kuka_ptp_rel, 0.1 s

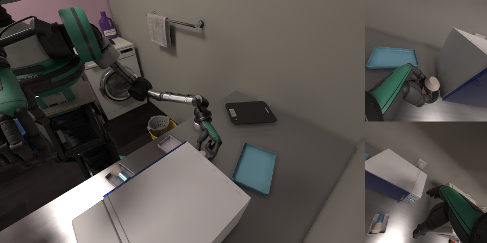R joints 85 11 -60 99 46 -110 68, 472 49 337, 0 -1 -100, 100 0 0, 96, tips 15 -12 123, 21 106 124, 4 106 125, -13 107 122, -28 104 102. L joints 12 24 25 79 63 -62 12, 538 412 52, 31 -73 -61, -89 -46 9, 14, tips 12 -26 124, 16 -66 125, 6 -45 63, -10 -43 56, -22 -42 51. Torso joints 337. Camera 818 186 568, -65 35 -68, 52 85 -6

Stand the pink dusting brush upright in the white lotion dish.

R: PTP_REL {A1 0.01, A2 -0.04, A3 -0.02, A4 -0.08, A5 -0.01, A6 0.03, A7 -0.02}
L: PTP_REL {A1 0.05, A2 0.01, A3 -0.01, A4 -0.09, A5 0.01, A6 0.00, A7 -0.04}
L: GRIP(0.0)
L: SET_thumb({thumb_x -0.8, thumb_y 2.1, thumb_z 0.4})
L: SET_index({index_x -0.4, index_y -1.9, index_z 0.4})
